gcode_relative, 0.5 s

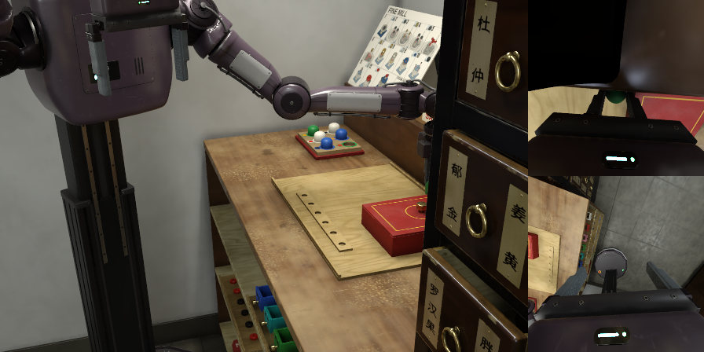R 523 -125 1342, 0 0 -100, 0 -100 0, 110. L 476 654 934, 0 0 -100, 91 -41 0, 37. Base. Camera 1257 -474 1521, -73 56 -39, 61 79 -4

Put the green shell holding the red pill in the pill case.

T2 G91 G1 X-0.3 Y-0.2 Z13.9 A0.0 B0.0 C0.0 S34.8
